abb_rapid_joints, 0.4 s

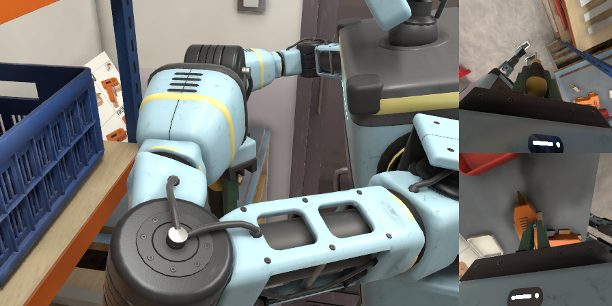R joints 62 66 -60 100 -105 88 122, 426 -413 934, -1 0 -100, -100 2 1, 8. L joints 108 40 -75 131 -70 101 139, 288 146 1154, -4 1 -100, 72 -70 -3, 29. Torso joints 508. Base. Camera 185 719 1571, 14 -86 -49, -99 -16 0
T_ROB_R: MoveAbsJ [61.9,65.7,-59.6,100.0,-105.0,88.0,121.9], vmax, fine, tool0;
T_ROB_R: g_MoveTo 8.0;
T_ROB_L: MoveAbsJ [107.8,40.2,-75.2,130.7,-70.1,101.4,139.3], vmax, fine, tool0;
T_ROB_L: g_MoveTo 29.3;
Set_torso [507.7];
Set_base [0.0,0.0,0.0];

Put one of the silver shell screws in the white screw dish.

T_ROB_R: MoveAbsJ [62.2,65.8,-59.4,100.2,-104.7,88.5,121.9], vmax, fine, tool0;
T_ROB_R: g_MoveTo 5.7;
T_ROB_L: g_MoveTo 0.1;
Set_base [0.0,-0.2,0.0];
